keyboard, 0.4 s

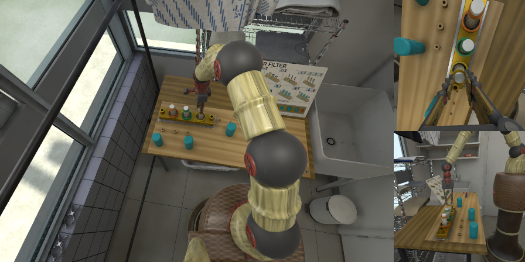R 25 919 598, 0 100 0, -13 0 99, 27. Base. Camera 1070, 0 90 44, 100 0 0

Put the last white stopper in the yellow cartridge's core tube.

> f8 s1 x26
